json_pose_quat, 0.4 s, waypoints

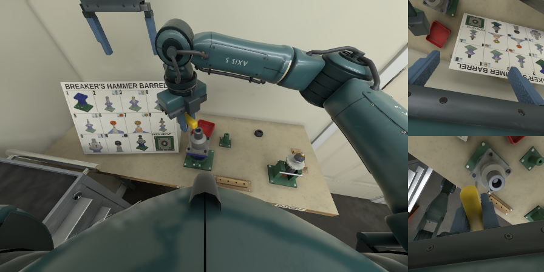R 393 51 242, 1 0 -100, 66 -75 1, 17. L 499 185 407, 0 0 -100, 0 100 0, 110. Base. Head 0 50. Camera 106 1 534, 64 0 -77, 0 -100 0
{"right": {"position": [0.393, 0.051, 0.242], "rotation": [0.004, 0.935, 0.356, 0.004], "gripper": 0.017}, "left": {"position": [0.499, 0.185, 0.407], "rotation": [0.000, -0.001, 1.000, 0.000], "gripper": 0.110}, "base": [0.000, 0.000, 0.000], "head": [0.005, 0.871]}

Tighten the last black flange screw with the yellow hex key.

{"right": {"position": [0.436, 0.064, 0.242], "rotation": [0.003, 0.701, 0.713, 0.004], "gripper": 0.000}, "head": [0.004, 0.869]}
